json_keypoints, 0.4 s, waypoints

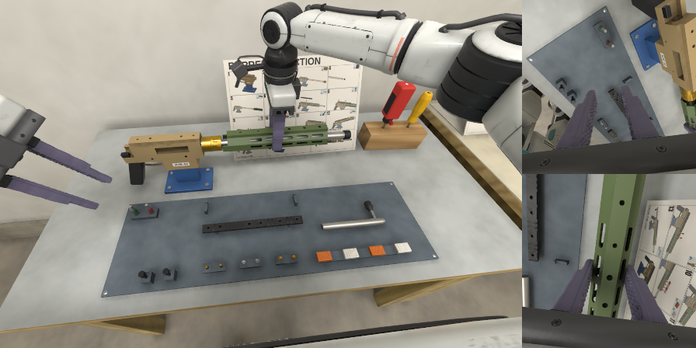R 581 -91 952, 0 0 -100, 100 1 0, 46. L 399 263 1024, 17 -34 -92, 90 -32 28, 38. Base. Head -6 51. Camera 146 -8 1345, 63 -6 -78, -10 -99 0
{"right": {"points": [580.6, -91.0, 1072.1, 547.6, -91.3, 952.1, 613.8, -90.8, 952.1]}, "left": {"points": [378.6, 304.1, 1135.1, 424.9, 253.5, 1032.4, 372.1, 272.3, 1015.9]}, "base": [0.0, 0.0, 0.000], "head": [-0.103, 0.888]}

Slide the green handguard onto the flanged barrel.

{"right": {"points": [578.8, -84.8, 1072.9, 551.8, -84.9, 952.6, 608.0, -85.0, 953.1]}, "left": {"points": [378.1, 304.4, 1135.2, 424.5, 253.7, 1032.6, 371.7, 272.5, 1016.1]}}
